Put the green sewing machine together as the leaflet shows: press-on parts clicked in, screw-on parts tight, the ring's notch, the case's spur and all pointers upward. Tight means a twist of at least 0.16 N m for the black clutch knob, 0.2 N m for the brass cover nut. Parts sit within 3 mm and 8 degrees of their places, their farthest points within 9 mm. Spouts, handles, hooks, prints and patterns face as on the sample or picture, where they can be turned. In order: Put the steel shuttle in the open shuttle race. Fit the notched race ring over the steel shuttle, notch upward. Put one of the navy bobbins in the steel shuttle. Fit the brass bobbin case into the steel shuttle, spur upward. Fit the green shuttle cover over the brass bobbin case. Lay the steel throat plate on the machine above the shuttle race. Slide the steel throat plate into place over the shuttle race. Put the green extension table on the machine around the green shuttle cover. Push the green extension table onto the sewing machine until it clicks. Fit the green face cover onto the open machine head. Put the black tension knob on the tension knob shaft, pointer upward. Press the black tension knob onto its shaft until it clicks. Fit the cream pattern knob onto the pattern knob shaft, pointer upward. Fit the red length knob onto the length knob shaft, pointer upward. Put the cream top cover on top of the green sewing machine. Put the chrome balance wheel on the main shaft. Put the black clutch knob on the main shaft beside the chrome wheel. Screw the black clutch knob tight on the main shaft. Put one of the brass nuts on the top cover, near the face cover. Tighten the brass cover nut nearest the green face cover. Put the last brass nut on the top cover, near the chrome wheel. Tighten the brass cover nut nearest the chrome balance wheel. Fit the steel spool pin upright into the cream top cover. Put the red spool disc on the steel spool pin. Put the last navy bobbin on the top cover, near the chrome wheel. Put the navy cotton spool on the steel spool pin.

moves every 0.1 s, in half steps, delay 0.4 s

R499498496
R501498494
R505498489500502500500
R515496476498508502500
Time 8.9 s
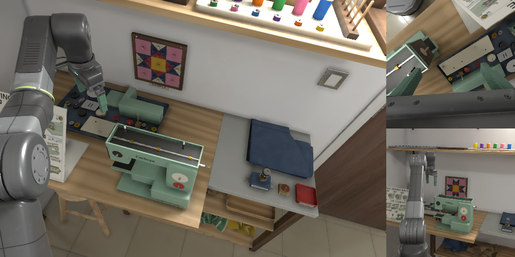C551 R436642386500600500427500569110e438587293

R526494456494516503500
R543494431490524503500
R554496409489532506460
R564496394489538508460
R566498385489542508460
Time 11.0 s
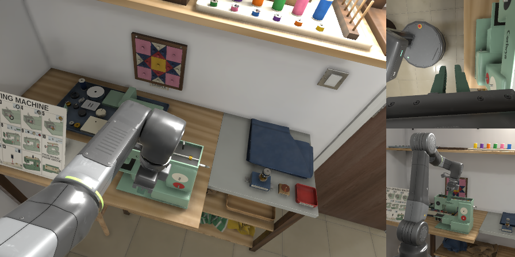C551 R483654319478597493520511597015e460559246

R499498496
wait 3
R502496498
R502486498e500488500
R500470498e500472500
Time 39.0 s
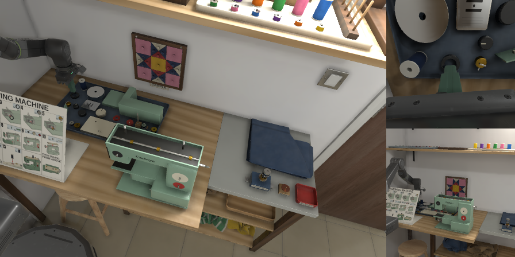C551 R377716471500600500484500401000e357601400

hold
R505504496
R511504494
R517504492
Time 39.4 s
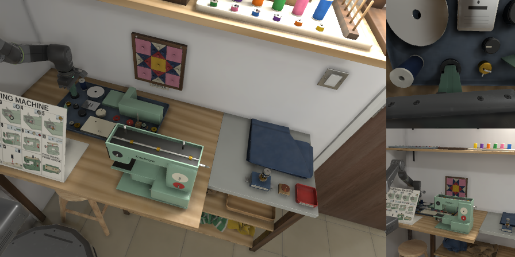C551 R377721471500600500484500401000e357605401

R515504493
R509500495
R505488496
R502472496
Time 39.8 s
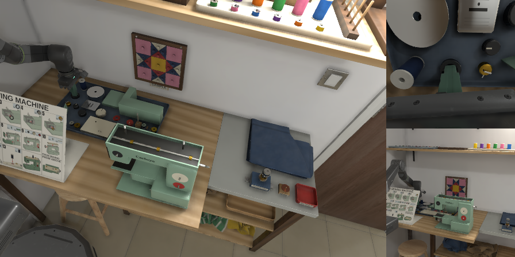C551 R378721471500600500485500401000e358605401

R500456497
R500452497
R500462497
R500476497
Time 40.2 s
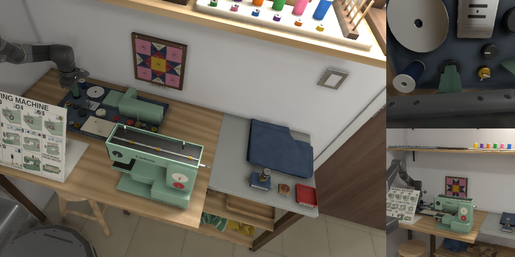C551 R380719471500600500484500401000e358603400

hold
R500496500
hold
hold
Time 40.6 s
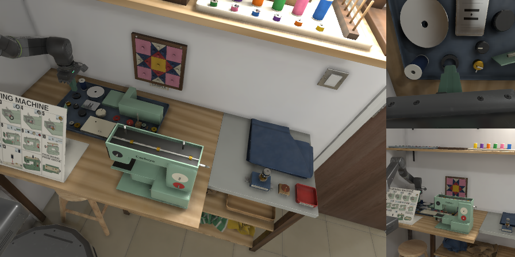C551 R380711470500600500484500401000e358598398

R499496496500496500500
R497494490500490500500
R494488482498478501500
R493482475497462502540
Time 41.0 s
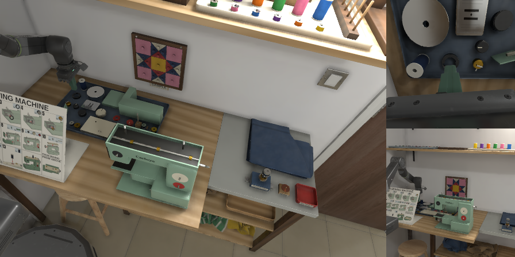C551 R380711471500600500484500401000e358598398

R493482478496444505540
R493488485496428505540
R498490497498420504540
R501492507499418506529
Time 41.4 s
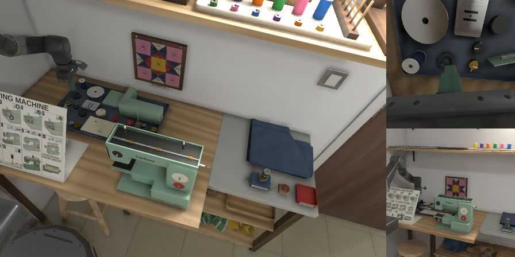C551 R379709468499600499497499400000e358597397

R501500512499418506500
R502510509499422506500
R499518506500436503500
R502520506500452503500
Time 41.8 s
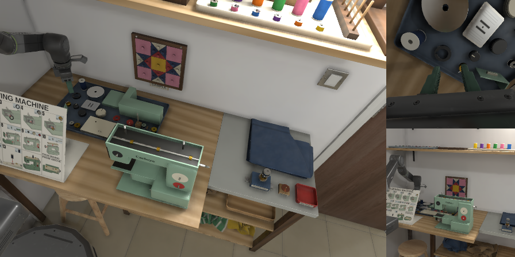C551 R378707466498600496549497413046e358594396

R501516504500470503500
R501508502501486502500
R499502498
R500500497
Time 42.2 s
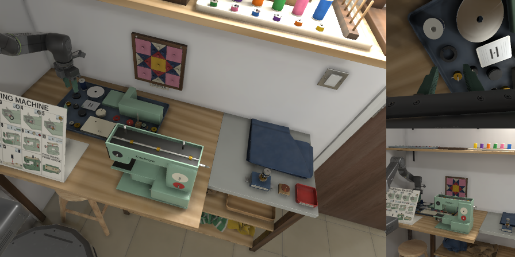C551 R378710469497600493586499449046e358598398

R500498497500500500500
hold
R499500498
R500504500500498500500
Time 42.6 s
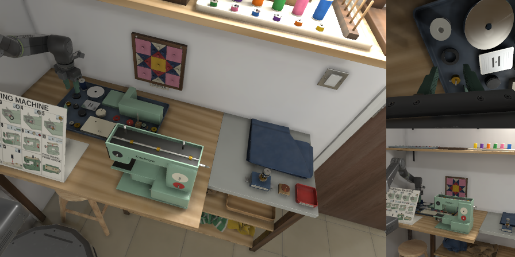C551 R378712469497600493591500458046e358601399

R502512499500496500500
R503526498500496500500
R500538497500496500500
R499538498
R499534498
R502522499
